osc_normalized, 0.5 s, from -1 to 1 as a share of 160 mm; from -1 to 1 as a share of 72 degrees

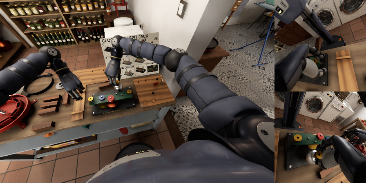R 538 -10 943, 0 0 -100, -77 64 0, 22, tips 15 28 124, 24 64 125, 7 65 124, -10 40 63, -21 39 56. L 495 220 952, 0 -1 -100, 93 37 -1, 34, tips 15 -22 124, 23 -71 126, 6 -71 125, -10 -40 66, -22 -40 59. Base. Camera 120 -19 1402, 55 -16 -82, -28 -96 0

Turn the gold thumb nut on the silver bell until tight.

[0.001, 0.003, 0.005, -0.005, 0.001, -0.724, 0.87, 0.007, 0.031, -0.014, -0.006, -0.025, -0.007, 0.000, -0.019, -0.005, 0.001, 0.005, -0.024, -0.004, 0.004, -0.017, 0.000, 0.000, 0.000, 0.000, 0.000, 0.000, 0.29, 0.000, 0.000, 0.000, 0.000, 0.000, 0.000, 0.000, 0.000, 0.000, 0.000, 0.000, 0.000, 0.000, 0.000, 0.000, 0.000, 0.000, 0.000]
